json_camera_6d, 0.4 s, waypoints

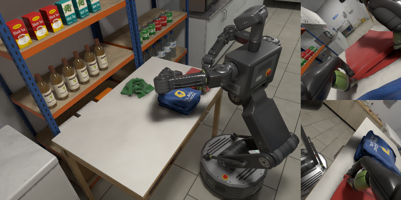R 375 -61 1629, 17 68 72, -55 67 -50, 1, tips 10 38 123, 22 52 126, 4 56 125, -13 50 123, -28 50 110. L 213 -127 1727, 21 61 76, -53 72 -44, 4, tips 17 -32 125, 21 -50 125, 9 -52 126, -13 -47 122, -27 -49 109. Base. Camera 1872, -10 -76 -64
{"right": {"position": [0.375, -0.061, 1.629], "rotation": [0.816, 0.311, -0.487, -0.553, 0.666, -0.500], "gripper": 0.001, "thumb": [0.010, 0.038, 0.123], "index": [0.022, 0.052, 0.126], "middle": [0.004, 0.056, 0.125], "ring": [-0.013, 0.050, 0.123], "little": [-0.028, 0.050, 0.110]}, "left": {"position": [0.213, -0.127, 1.727], "rotation": [0.821, 0.315, -0.476, -0.533, 0.724, -0.439], "gripper": 0.004, "thumb": [0.017, -0.032, 0.125], "index": [0.021, -0.050, 0.125], "middle": [0.009, -0.052, 0.126], "ring": [-0.013, -0.047, 0.122], "little": [-0.027, -0.049, 0.109]}, "base": [0.000, 0.000, 0.000]}

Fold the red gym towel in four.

{"right": {"position": [0.378, -0.082, 1.619], "rotation": [0.820, 0.301, -0.487, -0.552, 0.641, -0.533], "gripper": 0.000, "thumb": [0.019, 0.071, 0.107], "index": [0.019, 0.030, 0.116], "middle": [0.005, 0.045, 0.120], "ring": [-0.012, 0.047, 0.121], "little": [-0.028, 0.050, 0.110]}, "left": {"position": [0.215, -0.148, 1.718], "rotation": [0.820, 0.314, -0.479, -0.544, 0.688, -0.480], "gripper": 0.000, "thumb": [0.020, -0.070, 0.107], "index": [0.019, -0.032, 0.117], "middle": [0.005, -0.040, 0.120], "ring": [-0.013, -0.047, 0.122], "little": [-0.028, -0.049, 0.109]}, "base": [0.000, 0.000, 0.000]}
